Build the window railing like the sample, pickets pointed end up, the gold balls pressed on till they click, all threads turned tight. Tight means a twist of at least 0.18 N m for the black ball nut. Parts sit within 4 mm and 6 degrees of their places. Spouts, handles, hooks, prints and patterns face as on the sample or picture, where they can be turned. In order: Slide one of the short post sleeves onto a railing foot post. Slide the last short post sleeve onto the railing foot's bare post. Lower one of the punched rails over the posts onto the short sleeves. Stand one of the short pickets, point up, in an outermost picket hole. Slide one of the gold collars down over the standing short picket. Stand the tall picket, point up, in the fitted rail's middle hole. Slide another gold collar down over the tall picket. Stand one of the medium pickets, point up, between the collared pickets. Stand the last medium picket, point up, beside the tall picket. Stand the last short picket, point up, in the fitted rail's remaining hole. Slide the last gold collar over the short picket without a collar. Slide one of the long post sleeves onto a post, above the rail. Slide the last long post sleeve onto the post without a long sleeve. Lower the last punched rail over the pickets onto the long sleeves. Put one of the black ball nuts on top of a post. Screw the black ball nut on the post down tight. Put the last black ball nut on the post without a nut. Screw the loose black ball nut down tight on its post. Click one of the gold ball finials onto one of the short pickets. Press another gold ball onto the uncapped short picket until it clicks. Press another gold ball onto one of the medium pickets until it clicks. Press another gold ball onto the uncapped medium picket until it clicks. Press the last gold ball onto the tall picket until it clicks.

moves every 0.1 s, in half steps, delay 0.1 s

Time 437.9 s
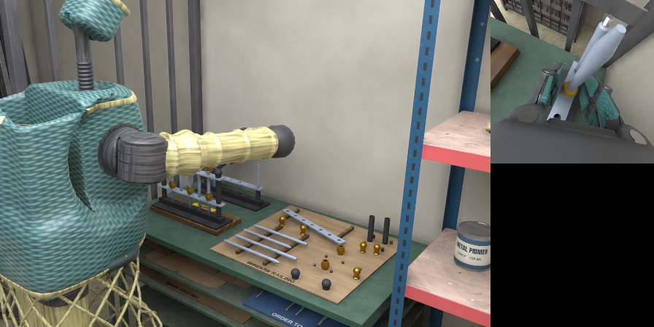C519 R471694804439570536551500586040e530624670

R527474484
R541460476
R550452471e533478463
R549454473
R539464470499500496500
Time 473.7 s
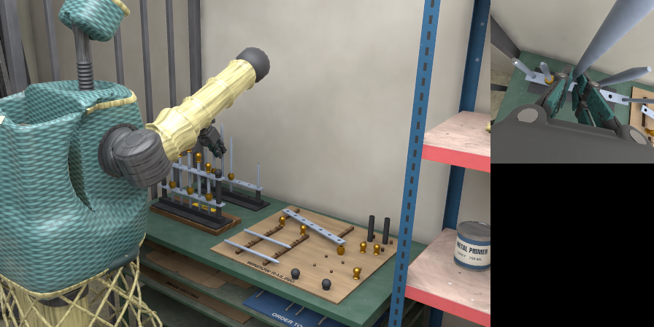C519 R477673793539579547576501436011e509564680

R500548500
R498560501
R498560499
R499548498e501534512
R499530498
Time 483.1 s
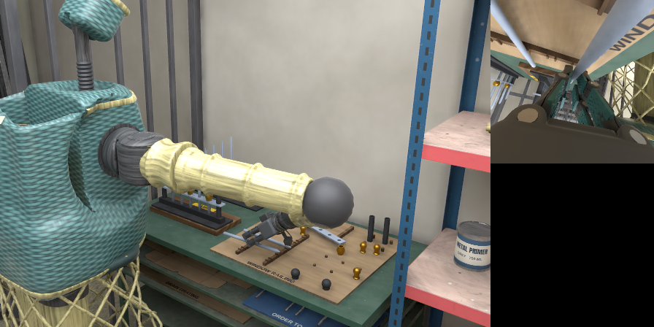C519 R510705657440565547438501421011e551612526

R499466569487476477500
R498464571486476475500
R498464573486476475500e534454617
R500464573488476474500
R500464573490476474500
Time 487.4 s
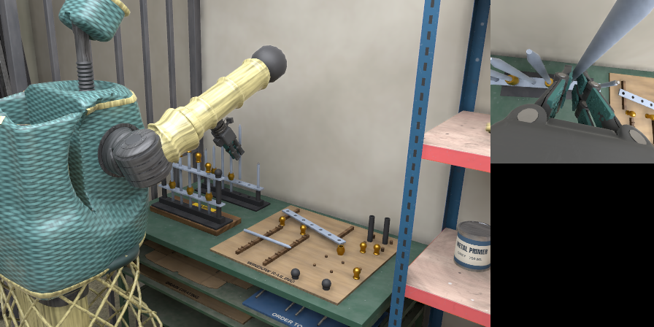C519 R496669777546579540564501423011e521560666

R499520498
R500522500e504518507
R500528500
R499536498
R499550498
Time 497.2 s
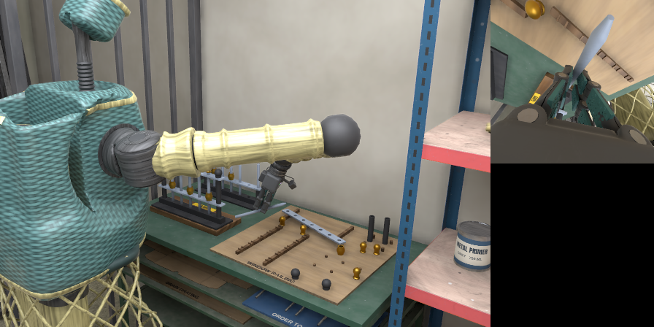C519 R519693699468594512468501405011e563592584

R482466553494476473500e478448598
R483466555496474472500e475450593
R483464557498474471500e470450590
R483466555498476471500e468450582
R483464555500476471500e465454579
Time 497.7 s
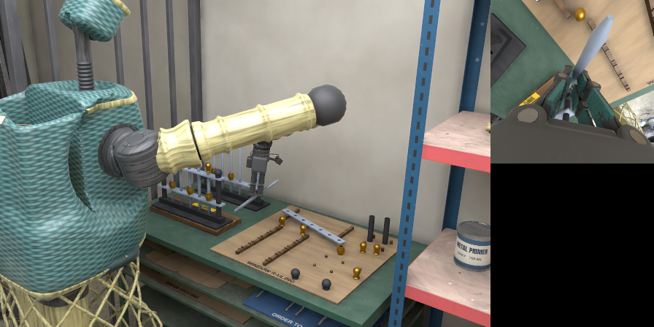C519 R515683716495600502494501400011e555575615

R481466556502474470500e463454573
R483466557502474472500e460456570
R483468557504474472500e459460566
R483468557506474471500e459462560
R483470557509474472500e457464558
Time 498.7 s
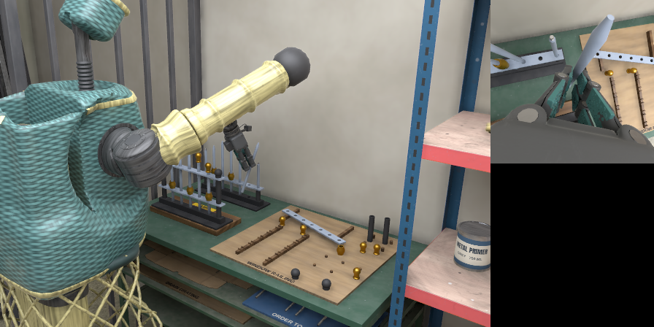C519 R507669746541589519540501408011e536558646

R492494567516474477500e470496540
R494498566516476477500e474504539
R496502557513480482500
R499504546511482487500
R501504531508488491500
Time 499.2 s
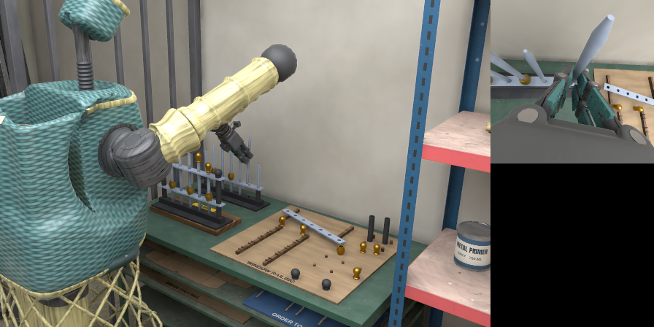C519 R505668764553575540559501420011e528557657

R501502516505494494500
R500502506503496497500
hold
hold
R500498500
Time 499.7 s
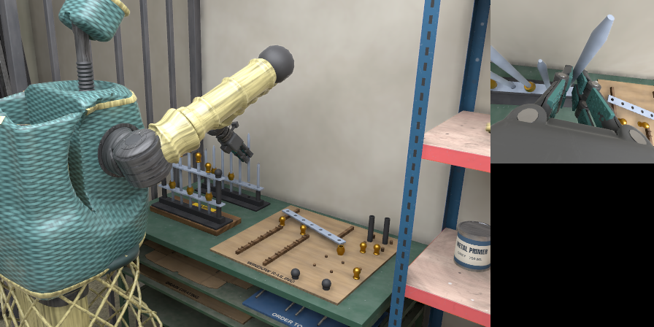C519 R505669769554570547565501424011e526558660

hold
hold
R499508498
R499516498
R500520500
R500524500
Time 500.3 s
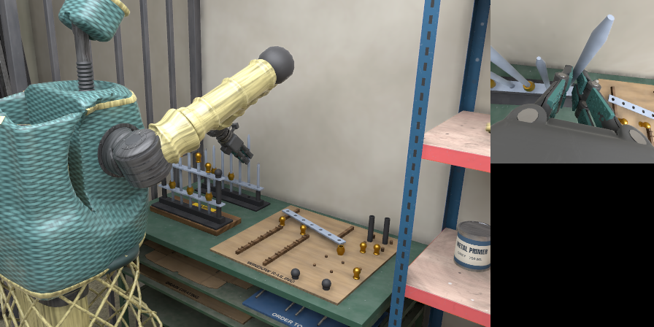C519 R506671769554570546565501424011e527560661

R499528498
R499534498
R500548500e504536515
R500562500e506548519
R500558500
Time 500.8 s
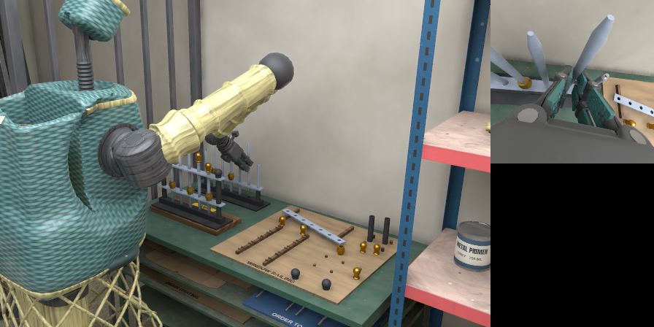C519 R506680769554570546565501424011e527566664

R498546501
R498530499
R498518499
R500506500
hold
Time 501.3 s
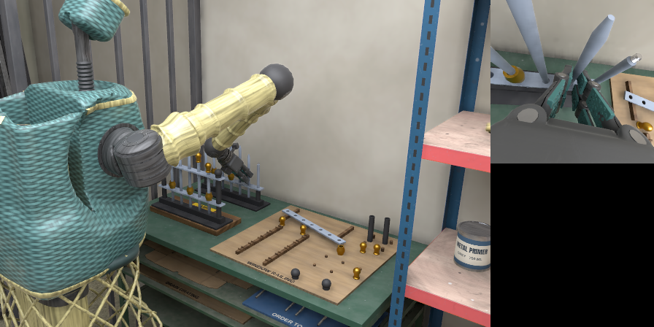C519 R506692769554570546565501424011e527574667

hold
hold
R499500498500500500513
hold
hold
hold
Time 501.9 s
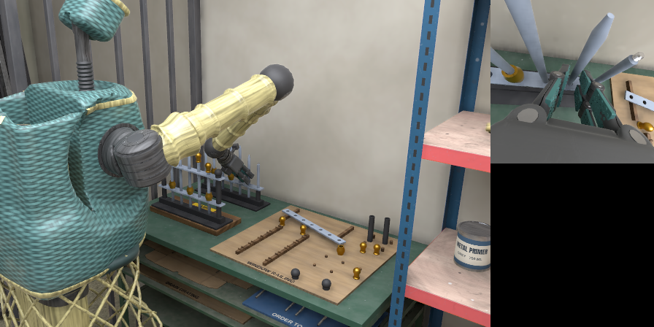C519 R506692769554570546565501424024e527574667

R496494499
R492482494
R484464488
R477446479
R475442478e499460482
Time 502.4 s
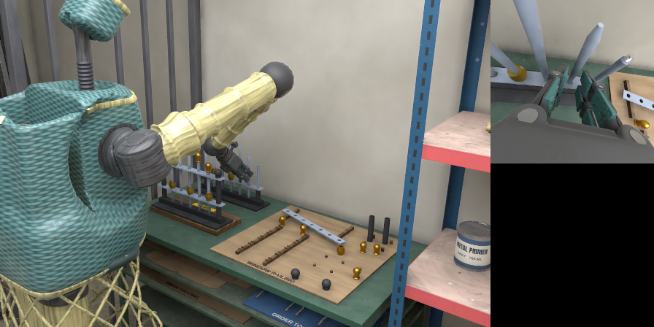C519 R503686767554570547565501424024e527568665

R479448483
R494462479500502500500
R513470467
R533472447500502500500
R548466428e537468427
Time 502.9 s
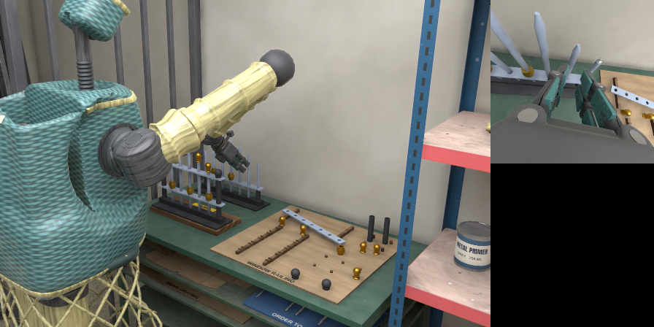C519 R501675761554570546564501423024e528561660

R555464417500504500500e543468412
R559466414e542470409
R561472416500504500513e539472405
R563476415498506501500e537478404
R565484415498508501500
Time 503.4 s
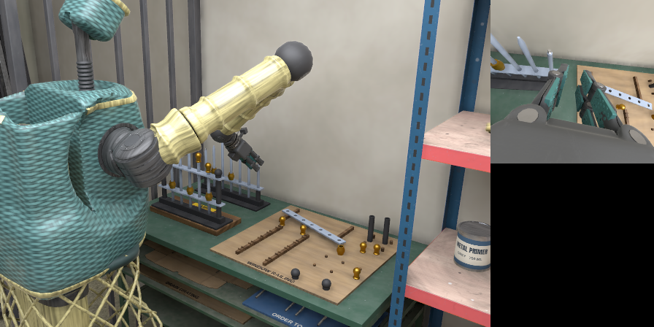C519 R517666737555570545562502422036e541551631

R569494415500510500500
R572504417500512500500
R572516419498514499500
R571528423498516499500
R573538429500520500500e528534440
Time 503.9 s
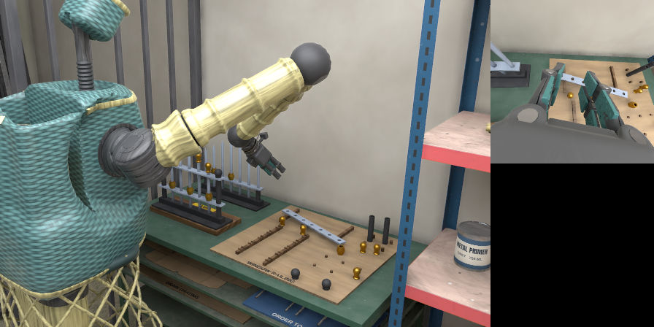C519 R536667713560570539554501416037e549552608

R572546431500522500500e529540448
R570550432499524498500e524538460
R567552431499526498500
R565552431500528500500
R567548429500530500500
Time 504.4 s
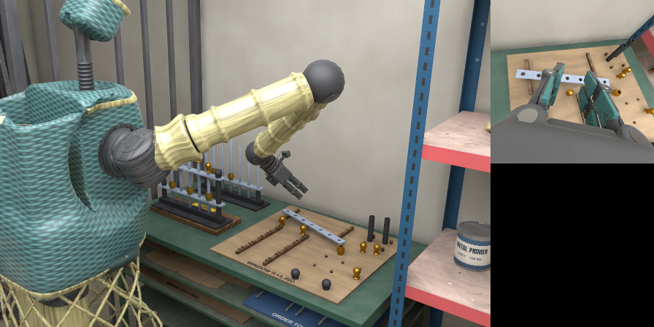C519 R556681694567570525534501406037e555563595

R566548427498530501500
R566546427498530501500
R566544427500530500500e514536461
R564540425499530498500e513536459
R563538423499528498500
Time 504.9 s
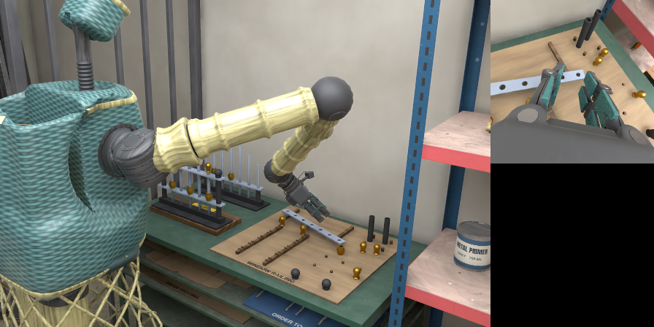C519 R573692675570571507509501400037e558571586

R558534433500526500500
R547528447500522500500
R534520461500516500500
R522512475500510500500
R509506487500506500500
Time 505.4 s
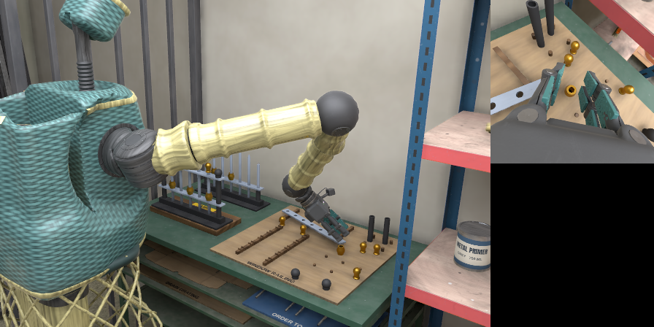C519 R587701658570571492487502401037e560577577

hold
R501498502
R501498502
hold
R498506501
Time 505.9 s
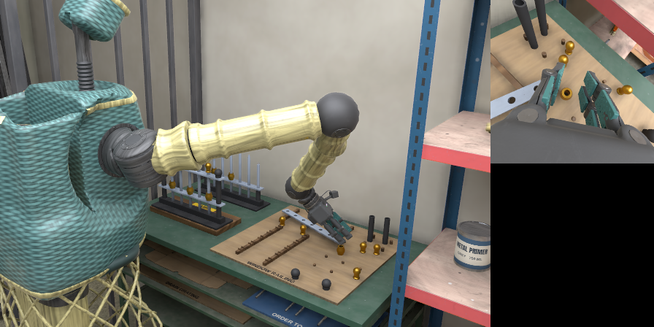C519 R589702657570571490484502401037e560578577

R498518501498500499500
R498532501
R498544501e507528517
R500542500
R500530500
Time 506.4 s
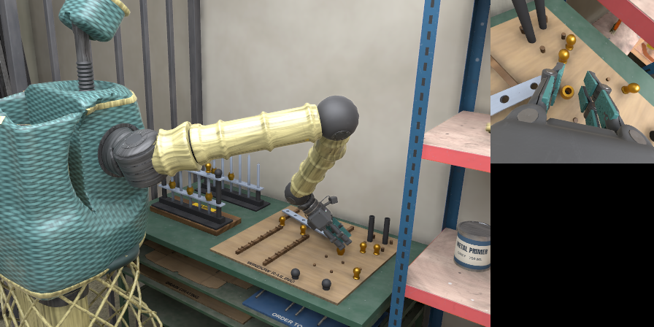C519 R589710657570570489484500401037e562583581

R498516501
hold
hold
R500498500500500500463
hold
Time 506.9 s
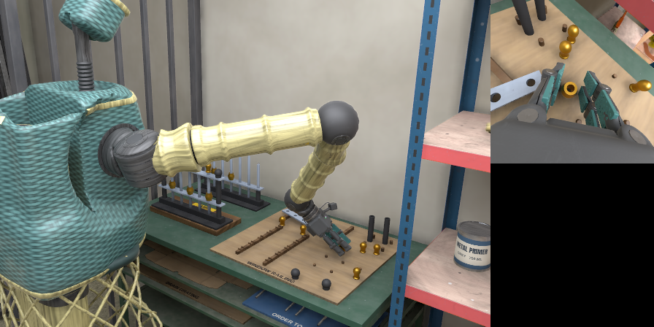C519 R589713656570570489484501401037e562585583

hold
hold
hold
hold
R498486501
R498474501
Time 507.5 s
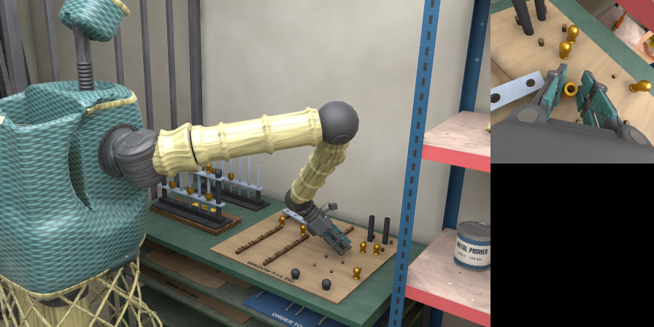C519 R589713656570570489484501401027e562585583

R497468503
R493468506500498500500
R483470521500494500500
R469470538500488500500
R454462557500482500500e495478524
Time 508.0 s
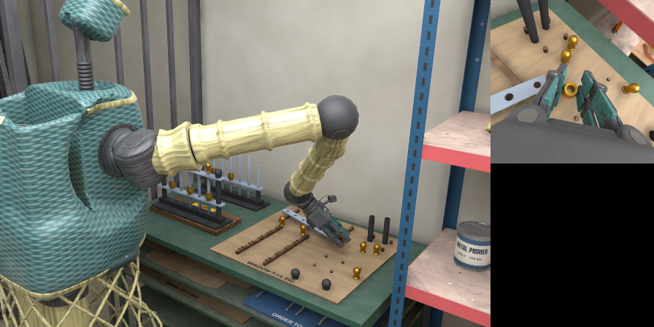C519 R586705660570571492488501401027e560579582

R444454572500480500500e494474535
R437452579500478500500e491470546
R438454580500478500500e489466547
R438454580500476500500e487470548
R440454580500478500500
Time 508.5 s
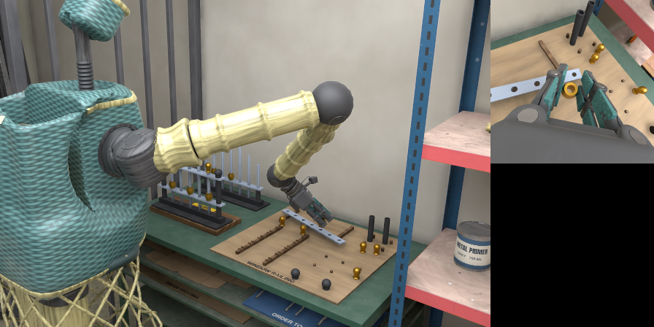C519 R571693680571570506508501400027e558571594

R438454582500478500500
R439456584500478500500
R439456584500478500500
R441456584500478500500e480472547
R443456583502478499500
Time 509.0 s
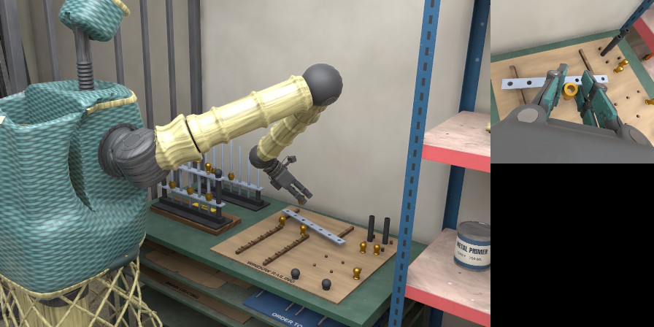C519 R554681703568570520528500404027e552562610

R443456583502480501500
R441456584501480502500
R440456586500478500500
R441458586500478500500e474480547
R441460586500478500500e475484545
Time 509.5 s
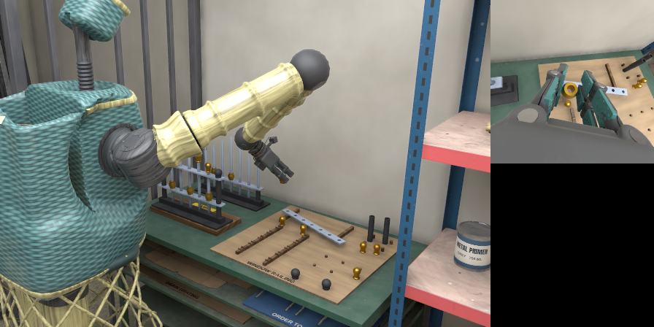C519 R539669727563570533546501411027e545554624

R441462584500478500500
R441464586502476499500
R440468588500476500500
R441472590500478500500e473494550
R440478588501478502500
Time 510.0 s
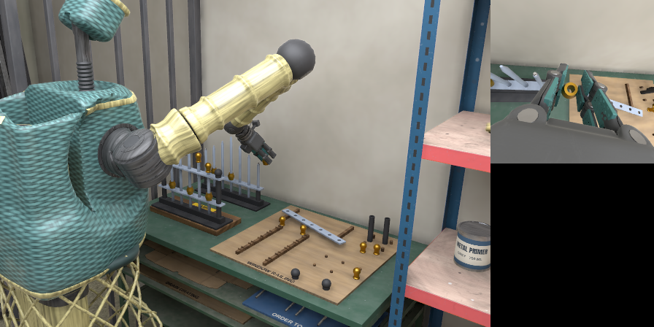C519 R523659751554571545564500423027e536550639

R445484585502478501500
R455490574502482499500
R463496559502486499500
R474498539500490500500
R486498523
